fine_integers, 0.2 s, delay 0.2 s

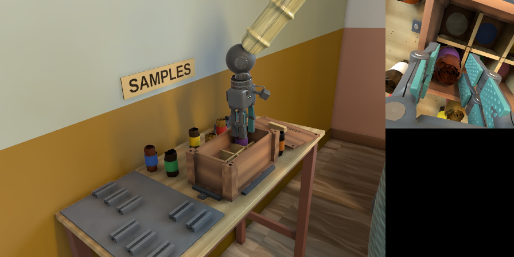R 631 -204 108, 1 -7 -100, -4 100 -8, 39. Camera 125 539 507, 65 -65 -40, -73 -68 -6
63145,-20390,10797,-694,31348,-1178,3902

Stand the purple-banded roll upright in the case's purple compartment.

63163,-20475,10089,-701,31336,-1176,3603
